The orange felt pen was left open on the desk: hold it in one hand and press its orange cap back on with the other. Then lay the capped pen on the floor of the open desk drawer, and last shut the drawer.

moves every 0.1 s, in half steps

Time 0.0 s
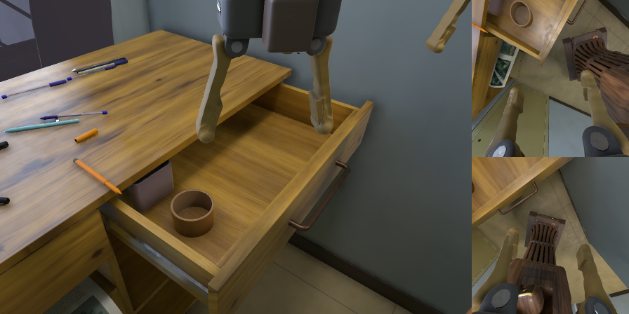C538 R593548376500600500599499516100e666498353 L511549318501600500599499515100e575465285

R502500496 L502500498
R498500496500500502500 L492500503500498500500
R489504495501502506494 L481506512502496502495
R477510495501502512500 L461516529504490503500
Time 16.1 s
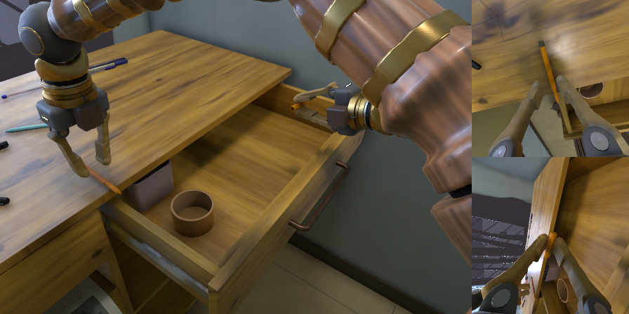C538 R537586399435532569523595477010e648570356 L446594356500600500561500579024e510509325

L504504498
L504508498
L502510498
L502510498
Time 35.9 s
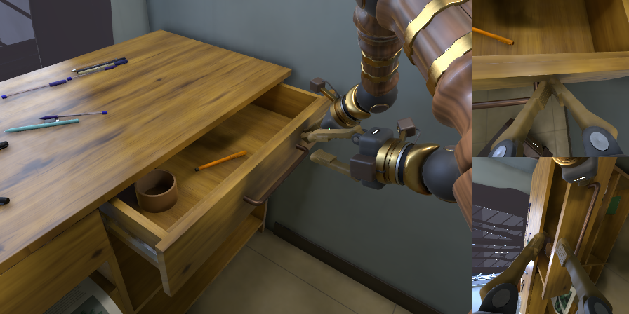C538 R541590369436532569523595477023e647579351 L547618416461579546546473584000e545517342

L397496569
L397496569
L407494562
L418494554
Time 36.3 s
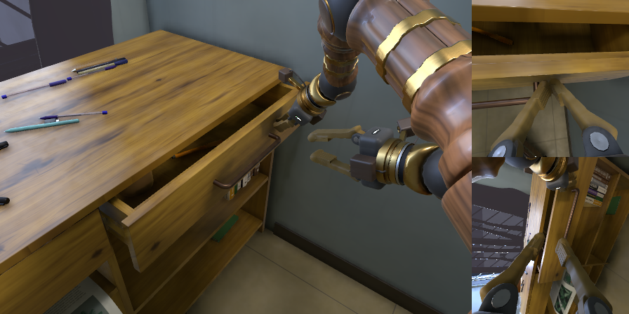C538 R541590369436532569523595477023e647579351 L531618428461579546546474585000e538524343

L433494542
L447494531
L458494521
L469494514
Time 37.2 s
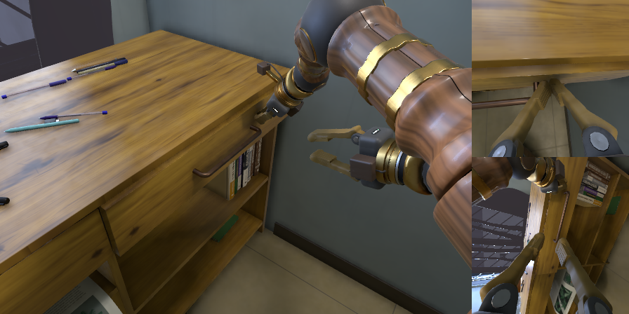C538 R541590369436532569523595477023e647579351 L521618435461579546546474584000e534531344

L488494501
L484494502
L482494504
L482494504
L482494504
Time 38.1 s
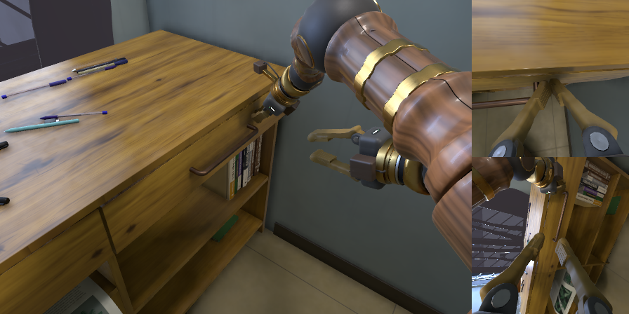C538 R541590369436532569523595477023e647579351 L519618436461579546546474584000e534533344

L482492504
L480492504
L480492504
L479492507
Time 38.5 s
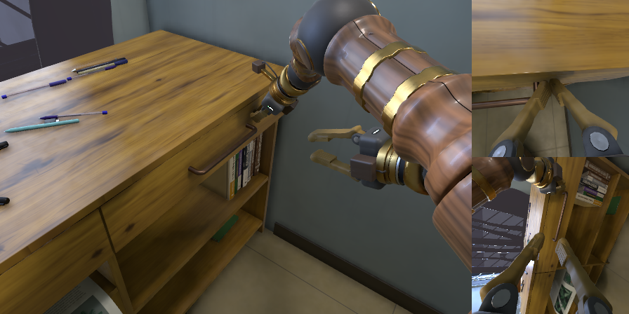C538 R541590369436532569523595477023e647579351 L519618437461580546546474585000e534534344

R500500500 L501496492502500502500
L501496492502500502500
hold
hold
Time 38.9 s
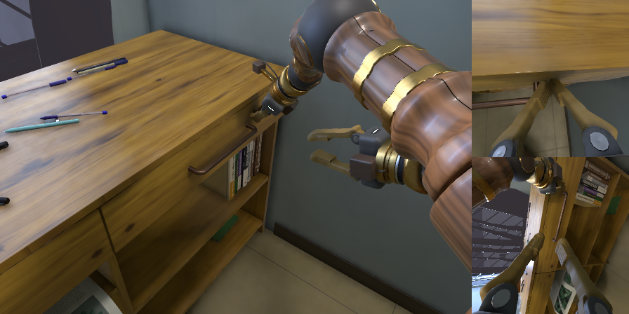C538 R541590370436532569523595477023e647579351 L519618437461579547547473584000e534533344

hold
hold
L507494487
L514494482
L533494472
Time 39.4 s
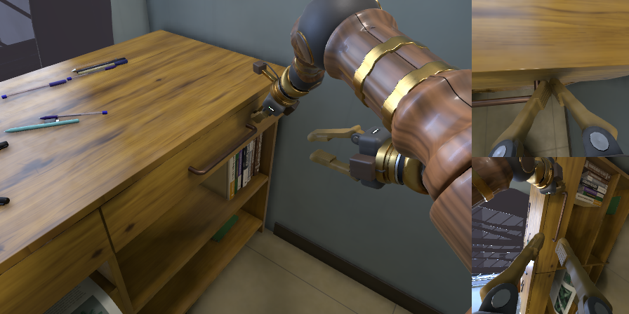C538 R541590370436533569523595477023e647579351 L520618435460579547546473585000e534531344

L548494462500500502513
L557490455
L563488450500500500533
L561484450
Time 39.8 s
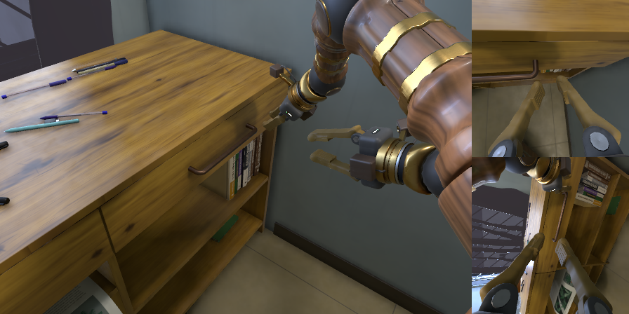C538 R541590370436532569523595477023e647579351 L530616429460579547546473584032e538524343

L555482455500498500522e520492502
L540482465
L527486477
R500500498 L514492484500500500500
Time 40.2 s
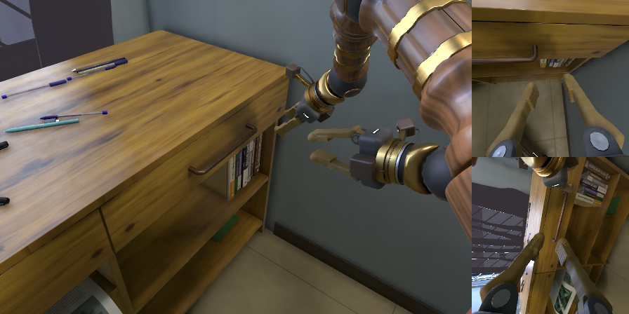C538 R541590370436532569523595477023e647579351 L536614424460579547546473585045e542518342

hold
hold
hold
hold
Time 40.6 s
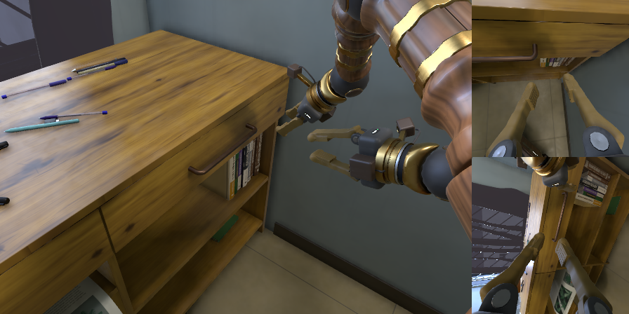C538 R540590370436533569523595477023e647579351 L537614423460579547546473585045e542517342

hold
hold
hold
hold
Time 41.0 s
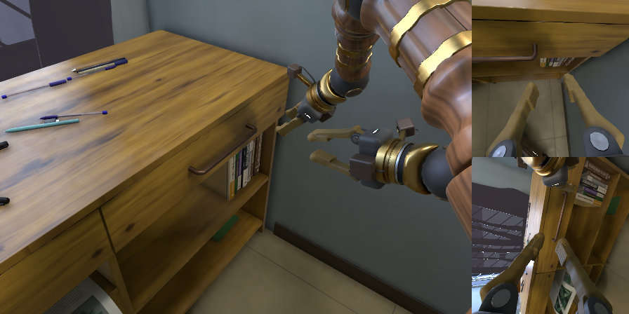C538 R540590370436533569523595477023e647579351 L537614423460579547546473585045e542517342

done
